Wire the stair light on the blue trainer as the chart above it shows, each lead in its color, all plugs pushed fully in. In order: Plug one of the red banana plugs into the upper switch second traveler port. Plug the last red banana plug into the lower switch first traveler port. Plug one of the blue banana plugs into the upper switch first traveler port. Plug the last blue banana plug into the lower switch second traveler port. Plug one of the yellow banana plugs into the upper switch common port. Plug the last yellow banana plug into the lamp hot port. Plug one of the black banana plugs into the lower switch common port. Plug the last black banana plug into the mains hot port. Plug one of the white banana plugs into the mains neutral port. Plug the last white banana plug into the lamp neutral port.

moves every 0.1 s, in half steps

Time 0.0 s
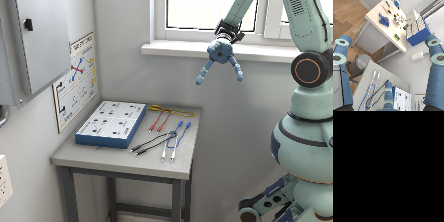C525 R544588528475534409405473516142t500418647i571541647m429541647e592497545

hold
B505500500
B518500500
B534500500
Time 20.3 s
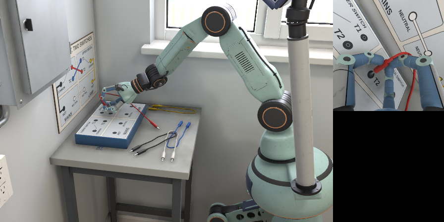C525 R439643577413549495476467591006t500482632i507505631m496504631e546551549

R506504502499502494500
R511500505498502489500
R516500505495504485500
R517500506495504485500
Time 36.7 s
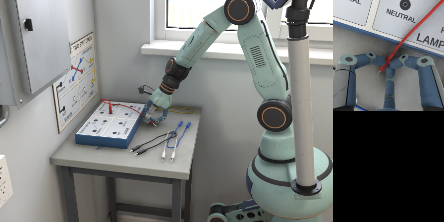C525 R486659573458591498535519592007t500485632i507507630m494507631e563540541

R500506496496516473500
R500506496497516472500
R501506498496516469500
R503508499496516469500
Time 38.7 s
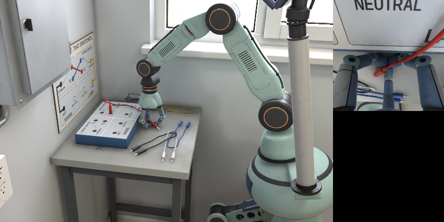C525 R488663572504600496563500578001t500489632i507504632m494503633e549549545

Rt500504500i496498500m503498500
Rt500505500i496498500
Rt500505500
Rt500501499i499500499m501499499
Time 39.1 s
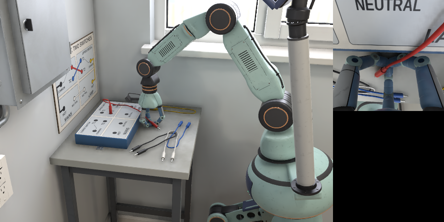C525 R488663572504600497563500578000t500492633i506504633m494503633e549549545

Rt500504497i495497496m506496496
Rt500507495i491494493m510494492
Rt500509494i488493491m513493490
hold
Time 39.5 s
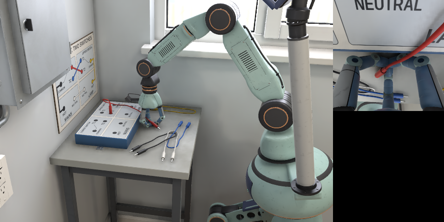C525 R488664571504600496563500578000t500493632i506503632m495503632e549549545

hold
hold
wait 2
R500500500t500506495i491495493m510495492
R500496500t500498498i499500497m501500496
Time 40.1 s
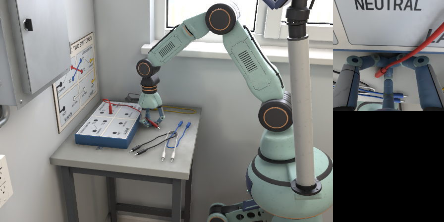C525 R488663571504600496563500578000t500493632i506503632m495503632e549549545

R501490498t500489500i509506500m491506499
R500482496t500486502i512508501m487508500
R502472494t500489502i511507502
R501464491m493504502
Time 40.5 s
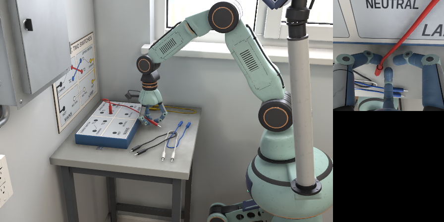C525 R488658570504600496563501578023t500480633i516510632m483509632e551547544

R501462491m497502501
R500466493
R499474494
R500482496
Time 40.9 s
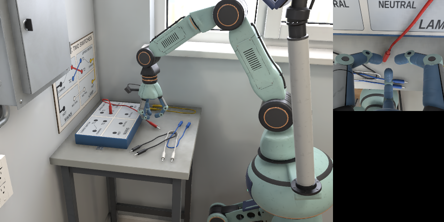C525 R488652569504600496563500578026t500479633i518511633m482511633e554545542

hold
hold
R500500500
hold
R500500500500498500500
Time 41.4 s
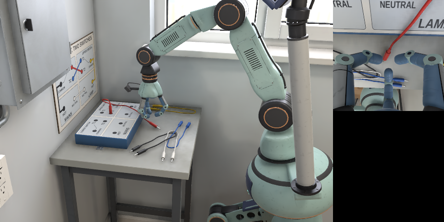C525 R488651569504600496563500578026t500479633i518511633m482511633e555544542

R503508499504494505500
R504514498509490513500
R504518498511486516500
R507522497512484519500
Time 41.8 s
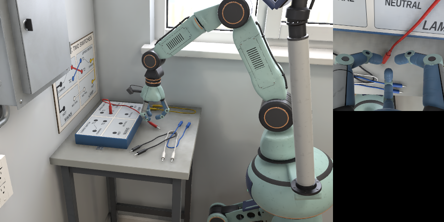C525 R489654568495600503556501583026t500479633i518511633m482511633e558543540

R507524497513482520500
R506522499513484520500
R504520500508490514500
R503520499505494508500
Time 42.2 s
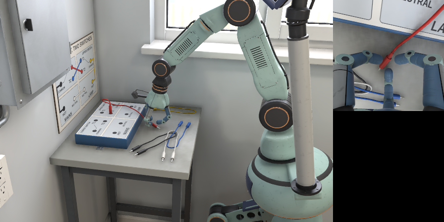C525 R490659568483598509548501588026t500479633i518511633m482511633e561541539

R501514498
R500508500502498501500
R500504500
hold
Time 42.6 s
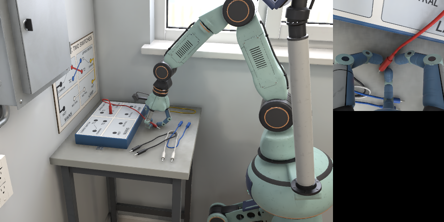C525 R490661568481598510546500589026t500479633i518511633m482511633e561541539

hold
Rt500506500i496497500m504497500
hold
Ri496497500m504497500
Rt500504500i495498500m505498500
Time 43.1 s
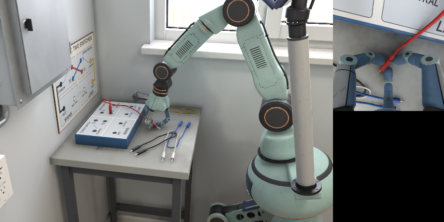C525 R490661568481598510546500589018t500484633i515509633m485509633e561541539

Rt500501499i498499499m502499499
R500502500t500504497i494496496m505497496
Rt500506494i491494492m508495493
Rt500507494i490493492m508494493
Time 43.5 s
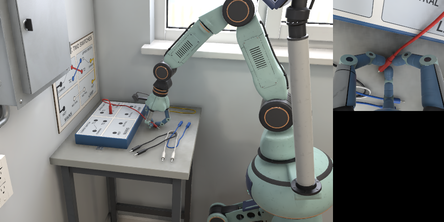C525 R490661568481598510546500589013t500485632i512508632m488507631e561541539

Rt500508495m507494495
Ri493493495m505495497
hold
Ri494492496m504495497
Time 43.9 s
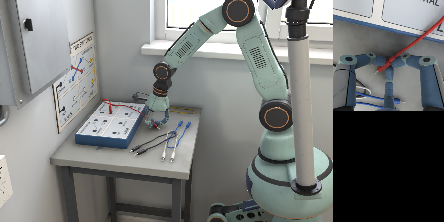C525 R490661568481598510546500589010t500485632i510508631m491507630e561541539

hold
hold
R500492500t500509495i494491494m504494496
R500484500
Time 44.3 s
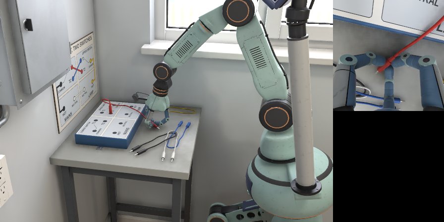C525 R490661568481598510546500589010t500485632i510508631m491507631e561541539

R502478501
R499474502
R491460499500494504500i494490493m503493496
R479444496498486511500
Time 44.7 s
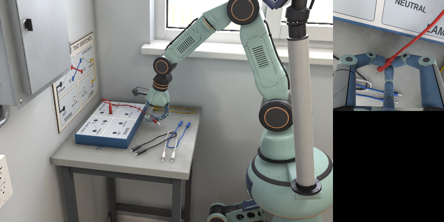C525 R489654568479597509544501590010t500485632i511508631m491506631e565539537

R455440493499474521500
R432448492502464527500
R415458489504462531500
R407466486504464531500
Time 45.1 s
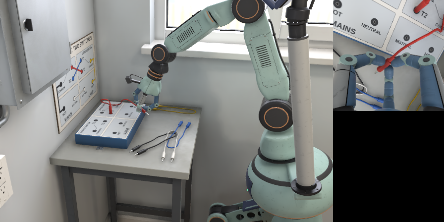C525 R475642566461592503521506598010t500485632i511507631m491506631e567538537

R404472487506466532500
R406476488508468531500i495490494m502494497
R409478487510470530500
R416484487508474529500
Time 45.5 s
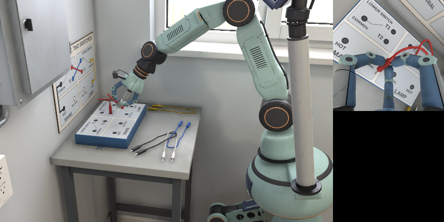C525 R456637563444582497498503600010t500485632i511507631m491506631e560541539

R422488488509478527500
R428490490510480525500
R435494490510482525500
R442498491511482524500t500510494m501493498
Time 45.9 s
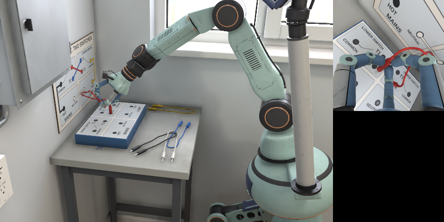C525 R437634560428569491480492598010t500484632i511507631m491506631e552546541

R449502491510484521500
R453508492509486520500
R464512494508488517500
R476516497508492514500
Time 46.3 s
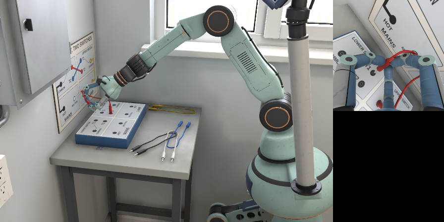C525 R427635559421560487471482594010t500484632i511507631m490506631e546550543

R484522499504496509500
R487530499i490494493m509495493
R493524500
R498514499
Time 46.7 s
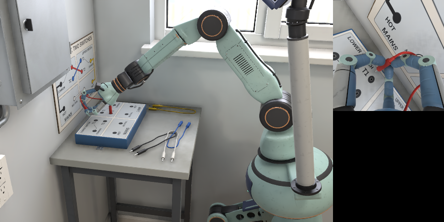C525 R424640558419557487470479593009t500485632i509508630m492506631e542554544

R500506500
R500504500502498501500
hold
R500500500500500500500
